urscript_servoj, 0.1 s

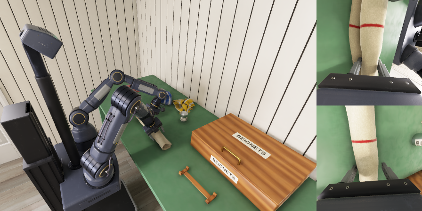R joints -21 30 4 117 -62 33 -17, 460 -79 33, 40 0 -92, 92 0 40, 74. L joints -8 58 11 66 -15 98 -63, 462 89 33, -59 0 -81, -81 0 59, 45. Torso joints 409. Base. Camera 31 -784 794, 44 71 -55, 85 -53 -1
servoj([-0.3683, 0.5223, 0.0750, 2.0430, -1.0755, 0.5812, -0.2890]) # right
rq_move(83) # right
servoj([-0.1313, 1.0042, 0.1903, 1.1521, -0.2615, 1.7041, -1.1033]) # left
rq_move(151) # left
set_torso([0.409])
set_base([0.000, 0.000, 0.0000])

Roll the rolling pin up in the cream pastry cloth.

servoj([-0.3860, 0.5334, 0.1059, 2.0154, -1.0240, 0.6289, -0.3076]) # right
rq_move(65) # right
servoj([-0.1316, 1.0038, 0.1912, 1.1522, -0.2610, 1.7043, -1.1040]) # left
rq_move(161) # left
set_base([0.000, 0.000, 0.0001])
